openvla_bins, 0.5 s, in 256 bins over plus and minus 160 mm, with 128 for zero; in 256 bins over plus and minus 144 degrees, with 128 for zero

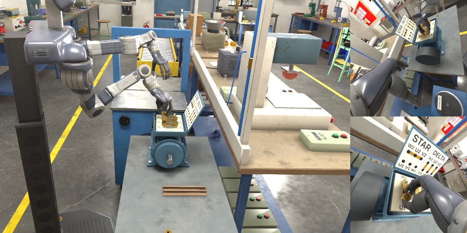R -59 -22 1556, -6 90 43, 95 19 -26, 19, tips 15 30 124, 24 64 125, 6 64 125, -10 42 56, -22 41 51. L -102 -252 1811, -5 90 42, -67 -35 66, 96, tips 15 12 123, 21 -106 124, 4 -106 125, -13 -107 122, -28 -104 102. Base. Camera 1631, 5 -91 -42

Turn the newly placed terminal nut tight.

129 127 129 126 158 142 47 127 122 130 129 133 130 128 133 130 128 128 128 128 128 128 128 128 128 128 128 128 255 128 128 128 128 128 128 128 128 128 128 128 128 128 128 128 128 128 128
